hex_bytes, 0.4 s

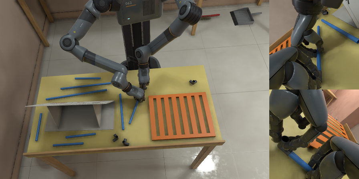R -52 1253 663, 1 100 -4, 97 -2 -26, 6, tips 16 31 124, 24 54 124, 6 53 125, -14 43 56. L -30 1235 752, -3 100 3, -10 -3 99, 7, tips 17 -35 124, 24 -57 124, 6 -60 124, -14 -42 56. Base. Camera 2051, -5 86 50, 100 6 0

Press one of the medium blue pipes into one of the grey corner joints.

82C8018417FB87D800FFF800800800800800800800800800800800800800800800800800800FFF800800800800800800800800800800800800800800800
